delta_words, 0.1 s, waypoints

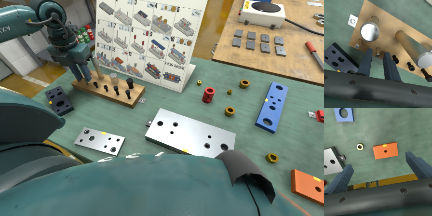R 368 230 108, 0 100 0, 91 0 -41, 110. L -283 351 416, 0 100 0, 99 0 -16, 24. Base. Head 24 52. Camera 411, 0 79 61, 100 0 0

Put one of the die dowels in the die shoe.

R right 0 tipaway 0 L down 5 tipaway 0 B500500500 E500498
